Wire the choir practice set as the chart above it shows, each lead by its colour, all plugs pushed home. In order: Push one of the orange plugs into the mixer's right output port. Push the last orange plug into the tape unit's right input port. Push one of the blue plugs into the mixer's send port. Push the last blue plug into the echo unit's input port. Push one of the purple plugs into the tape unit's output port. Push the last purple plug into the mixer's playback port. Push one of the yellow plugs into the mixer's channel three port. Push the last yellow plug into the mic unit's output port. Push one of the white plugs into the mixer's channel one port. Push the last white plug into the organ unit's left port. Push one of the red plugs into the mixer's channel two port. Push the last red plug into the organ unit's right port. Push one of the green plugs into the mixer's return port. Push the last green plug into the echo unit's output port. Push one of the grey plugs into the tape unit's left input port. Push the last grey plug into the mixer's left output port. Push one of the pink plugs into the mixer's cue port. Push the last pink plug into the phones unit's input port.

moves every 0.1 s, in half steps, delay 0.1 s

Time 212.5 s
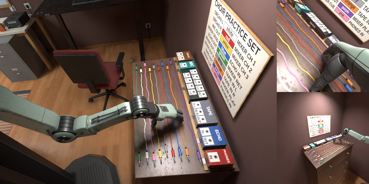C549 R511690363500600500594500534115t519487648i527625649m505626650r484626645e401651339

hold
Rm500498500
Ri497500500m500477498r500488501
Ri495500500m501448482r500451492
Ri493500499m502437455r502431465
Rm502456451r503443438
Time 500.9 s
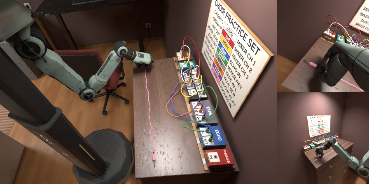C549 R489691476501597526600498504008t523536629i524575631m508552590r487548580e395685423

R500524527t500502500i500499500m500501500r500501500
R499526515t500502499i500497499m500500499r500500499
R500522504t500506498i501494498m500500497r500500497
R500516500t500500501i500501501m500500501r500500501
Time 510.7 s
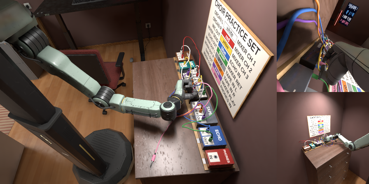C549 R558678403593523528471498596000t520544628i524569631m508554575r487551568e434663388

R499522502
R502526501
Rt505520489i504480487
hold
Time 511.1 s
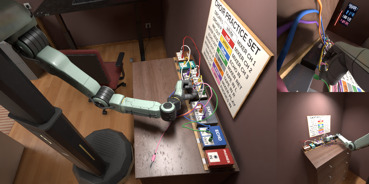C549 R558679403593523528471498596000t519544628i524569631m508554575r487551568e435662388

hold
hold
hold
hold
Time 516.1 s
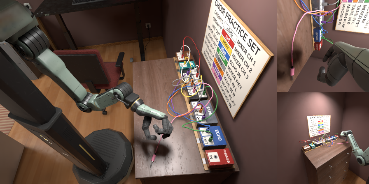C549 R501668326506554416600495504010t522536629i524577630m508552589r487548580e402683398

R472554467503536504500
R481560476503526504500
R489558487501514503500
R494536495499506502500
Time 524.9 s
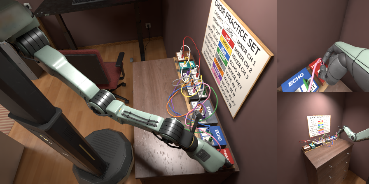C549 R558675312547583531552502415000t522543628i527569631m508554575r486552567e441644365

Rt502508496i497492495
Rt502510495i495490494
R500500500t502509496i499492496m500500501
Rr500499501
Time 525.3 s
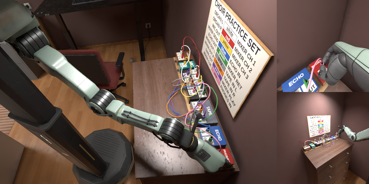C549 R558675312547582531552502415000t522542629i524569630m508554574r486553566e441644365

Ri501493496
hold
hold
hold
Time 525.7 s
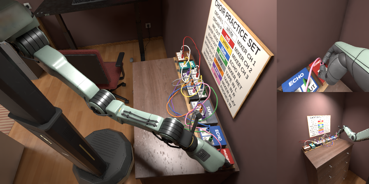C549 R558675312547582531552502415000t523543628i524569630m508554576r486552567e441644365

R498504499
R498508499
R496510500
R496512500t502509495i502491496
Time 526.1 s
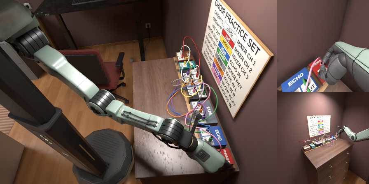C549 R558676312548582531552502415000t523543628i524569630m508554576r486552567e441644365

R498512499t502511494i502489495
R500512500t502513493i503488494
R499514502t502515492i503486492
R499516502t501517490i502484490
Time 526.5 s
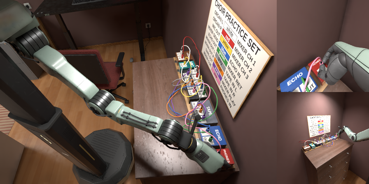C549 R558677312548582531552502415000t524543628i526569630m508554576r486552567e441645365

R501518503t501519489i501482488
R503520504i499481488
R503522504t503519489
R501520503i502482489
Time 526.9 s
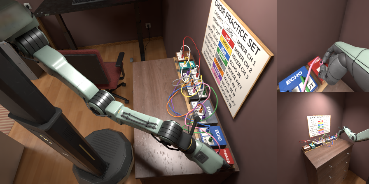C549 R558679312548582531552501415000t522543628i525569630m508554576r486552567e440645365

R501522503
R503526504
R504528505
R503532506
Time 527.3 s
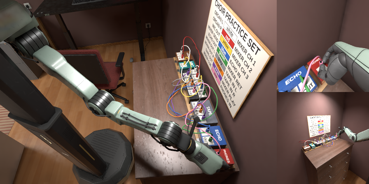C549 R557679311549582531552501415000t524543628i526569630m508554576r486552567e440645365

R503534506t501519489
R506534505
R505532507
hold
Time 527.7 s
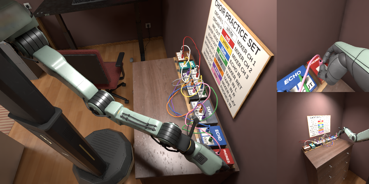C549 R557681311549582531552501415000t524543628i526569629m508554576r486552567e440646365

hold
hold
R505524507
R505524507
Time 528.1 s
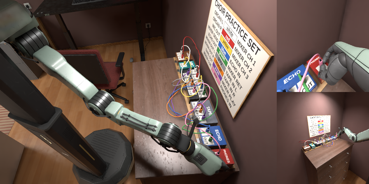C549 R557682311549582531552501415000t523543628i526569629m508554576r486552567e440646365

R505526507
R505526507
hold
hold
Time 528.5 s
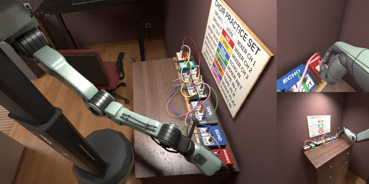C549 R557683311549582531552501415000t522543628i526569629m508554576r486552567e440646365

R507522508
R507520508
R507518508t503514493i502486493
R507514508t501505498i500495498
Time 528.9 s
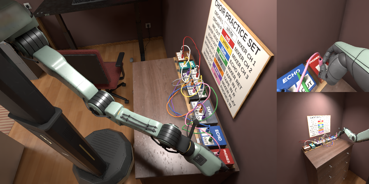C549 R557683311548582531552501415000t522543627i526569630m508554576r486552567e440646365

R509508509t500499500i499500499
R509502509
R505498507t501498501i499501500
R501494503t500498500i499501500
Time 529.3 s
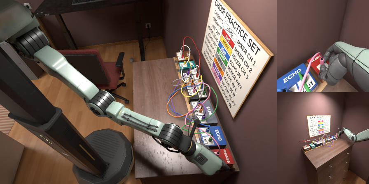C549 R558684312547582531552502415001t522542627i526570629m508554576r486552567e440646366

Rt500496500i499503500
Ri500503500
Rt500498500
Rm500499503r500499502
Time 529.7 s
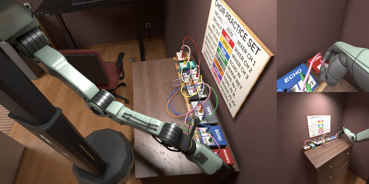C549 R558683312547582531552502415006t522538627i525574630m508554576r486552567e440646366

Rt501499501i499501500m500498508r500499506
R498498499m500498509r501499506
Ri498501501m500499508r501499507
Rm500500506r500499506
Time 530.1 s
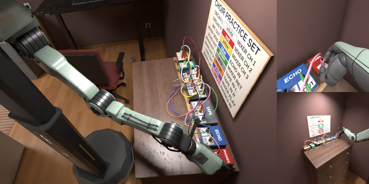C549 R558683312547582531552502415007t522537628i525575630m508552584r486550573e440646366

Rr500498505
R500498500r500499503
R499494502
R499492502498500499500m500500501
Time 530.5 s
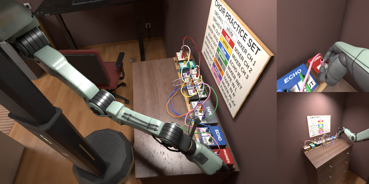C549 R558683312547582531552502415007t523537628i523575631m508552589r487548579e440646366

R501490503
R502488501
R502488501497500501500
R500488500
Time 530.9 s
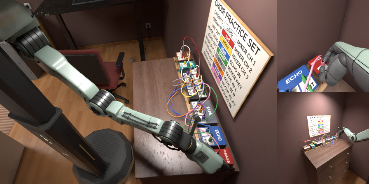C549 R558681312548583530552501415007t523537628i523575631m508552589r487548580e440646366

R499490502
R500494500
hold
hold
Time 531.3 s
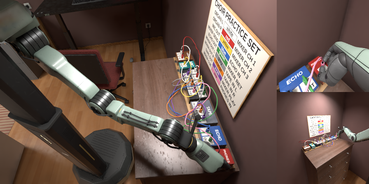C549 R558679312547583529552500415007t523537628i523575631m508552589r487548580e441646366

hold
R499498502t500503500i501496500
Rt500504500i501495500
Ri501494499
Rt500503500i500497499
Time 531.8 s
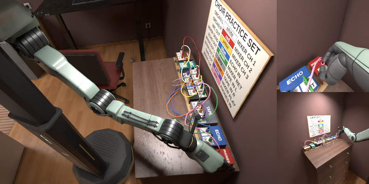C549 R558679313547583529552500415002t523540628i524572631m508552589r487548580e441646366

Ri500500499
Rt500501499i501496498
Rt501509495i502489494m500500497r500500497
R500500500t502516491i504482490m500499496r500500496
Rt502517490i504481489m500500496
Rt502519490i504480489m500500496r500500497
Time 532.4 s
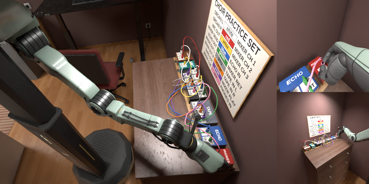C549 R558679312547583529552500415000t523542628i524570630m508552587r487549577e441645366

Rm500500496r500500497
Ri504480488m500500496r500500497
Rm500500496r500501497
R499502502
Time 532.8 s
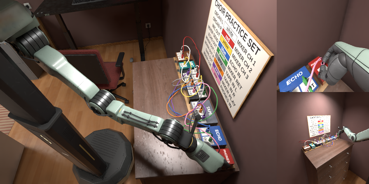C549 R558679312547583529552500415000t522542628i525569631m508552582r487549573e441645366

R499506502m500500497r500501497
R499510502
R499514502m500501498r500501497
R499518502
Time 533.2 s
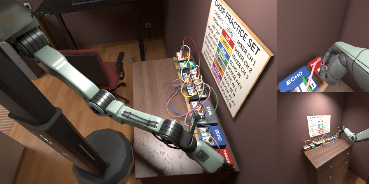C549 R558679312548583529552500415000t522543628i525569631m508552578r487550570e441645366

R501522503
R501526503m500501499r500501499
R501528503
R501532503
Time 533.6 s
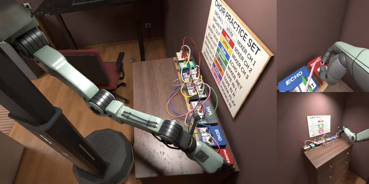C549 R558679312548583529552499415000t523542628i525569631m508553577r487551568e441645366

R503530504
R502526505
R502524505
hold
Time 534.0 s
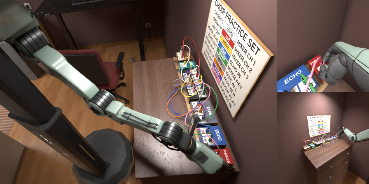C549 R558682312548583529552500415000t523542628i525569631m508554576r487551567e440646366

hold
R502518505t501510496i501489495
R502512505t500501500i500499500
R502508505t500499500i500501500
